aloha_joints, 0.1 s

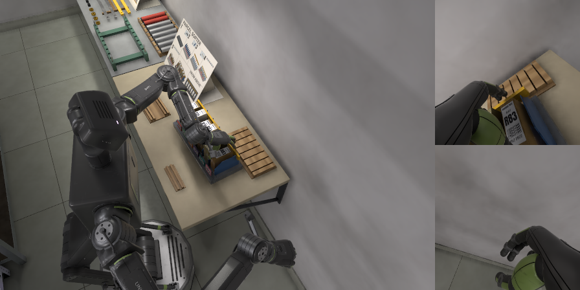R joints 109 68 -105 108 -108 61 -135, 521 -323 262, 2 1 -100, 100 1 2, 26, tips 15 26 125, 24 67 125, 6 67 125, -10 40 66, -22 39 59. L joints 82 49 -97 127 37 -90 100, 453 193 148, 6 4 -100, -94 -33 -7, 96, tips 13 14 122, 21 -105 124, 4 -106 125, -9 -37 59, -20 -38 54. Torso joints 435. Base. Camera 249 -611 1326, 13 58 -81, 98 -20 1
[1.427, 0.860, -1.700, 2.214, 0.643, -1.573, 1.751, 1.00, 0.013, 0.014, 0.122, 0.021, -0.105, 0.124, 0.004, -0.106, 0.125, -0.009, -0.037, 0.059, -0.020, -0.038, 0.054, 1.903, 1.194, -1.837, 1.882, -1.885, 1.061, -2.365, 0.27, 0.015, 0.026, 0.125, 0.024, 0.067, 0.125, 0.006, 0.067, 0.125, -0.010, 0.040, 0.066, -0.022, 0.039, 0.059, 0.435, 0.000, 0.000, 0.000]

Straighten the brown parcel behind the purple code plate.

[1.474, 0.935, -1.658, 2.266, 0.709, -1.583, 1.697, 1.00, 0.013, 0.014, 0.122, 0.021, -0.107, 0.124, 0.005, -0.106, 0.126, -0.010, -0.037, 0.059, -0.020, -0.038, 0.054, 1.904, 1.194, -1.837, 1.884, -1.886, 1.062, -2.363, 0.27, 0.015, 0.026, 0.124, 0.024, 0.068, 0.125, 0.006, 0.067, 0.125, -0.010, 0.040, 0.066, -0.021, 0.039, 0.059, 0.435, 0.000, 0.000, 0.001]
